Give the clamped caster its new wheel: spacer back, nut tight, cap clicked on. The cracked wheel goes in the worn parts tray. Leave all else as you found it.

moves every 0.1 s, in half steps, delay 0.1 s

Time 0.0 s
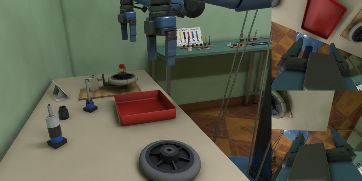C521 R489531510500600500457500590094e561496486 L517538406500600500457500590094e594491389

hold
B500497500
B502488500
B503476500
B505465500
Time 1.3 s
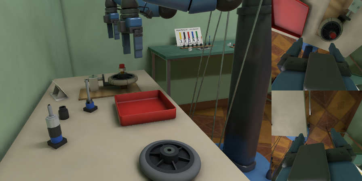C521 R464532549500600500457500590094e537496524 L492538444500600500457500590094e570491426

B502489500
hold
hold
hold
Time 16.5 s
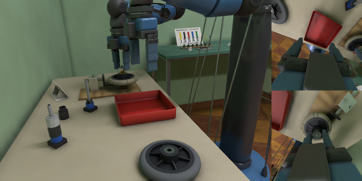C521 R482553454500600500431500573039e544498504 L503538394500600500457500590094e579495413

R500500500500616500500
R500500500500614500500
R500500500500614500500
R500500500500616500500
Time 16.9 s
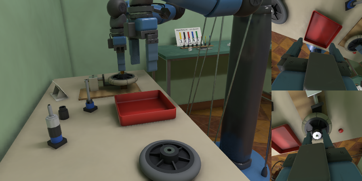C521 R482553454500600500513500599039e544498504 L503538394500600500457500590094e579495413

R500500500500616500500
R500500500500616500500
R500500502500616500500
R500500502500616500500
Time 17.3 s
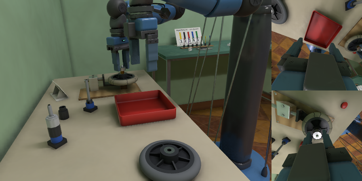C521 R482554454500600500579500561039e544498504 L503538394500600500457500590094e579495413

R502500500500614500500
R502500500500614500500
R500500500500616500500
R500500500500608500461
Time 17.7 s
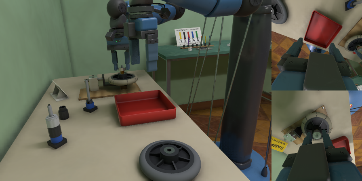C521 R482554454500600500594500467039e544498504 L503538394500600500457500590094e579495413

R500500500500566500500
hold
hold
R500500500500492502500
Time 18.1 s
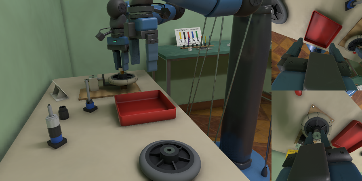C521 R482554454500600500581500441028e544498504 L503538394500600500457500590094e579495413

R500500500500452502500
R500500500500408500500
R500500500500388500500
R500500500500384500500
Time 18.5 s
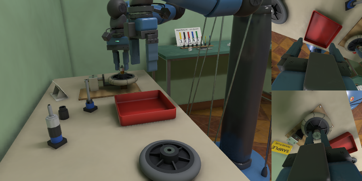C521 R482554454500600500600500495028e544498504 L503538394500600500457500590094e579495413

R500500500500384500500
R500500500500384500500
R500500500500384500500
R500500500500386500500
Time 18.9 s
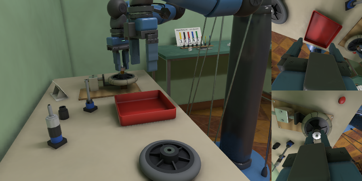C521 R482554454500600500566500575028e544498504 L503538394500600500457500590094e579495413

R498500500500386500500
R498500500500384500500
R498500500500384500500
R498500500500386500500
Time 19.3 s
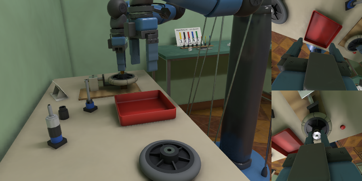C521 R482554454500600500484500599028e544498504 L503537394500600500457500590094e579495413

R498500500500386500500
R498500500500384500500
R500500500500384500500
R500500500500384500500
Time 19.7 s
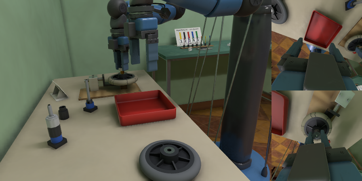C521 R482554454500600500414500550028e544498504 L503538394500600500457500590094e579495413

R500500500500384500500
R500500500500386500500
R500500500500386500500
R500500500500384500500
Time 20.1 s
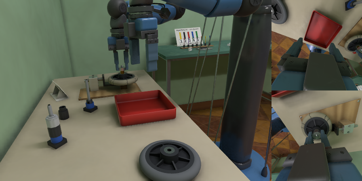C521 R482554454500600500406500465028e544498504 L503538394500600500457500590094e579495413

R500498500500384500500
R500496500500384500500
R500494500500384500500
R500494500500384500500
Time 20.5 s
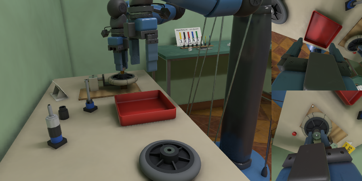C521 R482554454500600500468500405028e544498504 L502538394500600500457500590094e579495413

R500492500500384500500
R500490500500394500500
R500490500500434500500
hold
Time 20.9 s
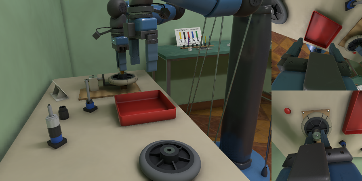C521 R482554454500600500536500407028e544498504 L502538394500600500457500590094e579495413

R500490500500496500500
hold
hold
R500490500500500500511
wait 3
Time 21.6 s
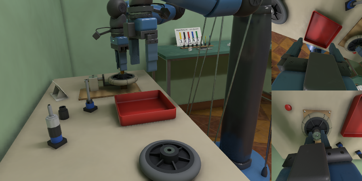C521 R482553454500600500541500409031e544498504 L502538394500600500457500590094e579495413

hold
hold
R502504502500508500500
R502502502500550500500
